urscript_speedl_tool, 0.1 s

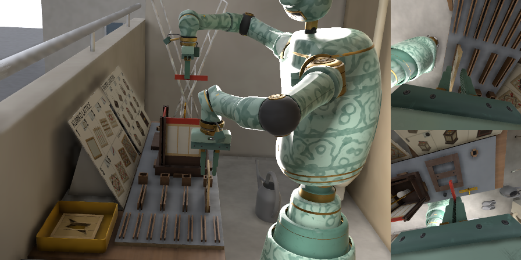R -17 368 1856, 1 100 1, -1 -1 100, 4. L 62 530 1272, -1 100 1, -100 -1 0, 22. Base. Camera 1415, 1 31 95, 100 -4 0

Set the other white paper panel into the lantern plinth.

speedl(in_tool([0.000, 0.000, 0.000, 0.00, 0.00, 0.00]), a=5) # right
rq_move(255) # right
speedl(in_tool([-0.002, 0.004, 0.001, 0.00, 0.00, 0.04]), a=5) # left
rq_move(255) # left
set_base([0.000, 0.000, 0.00])
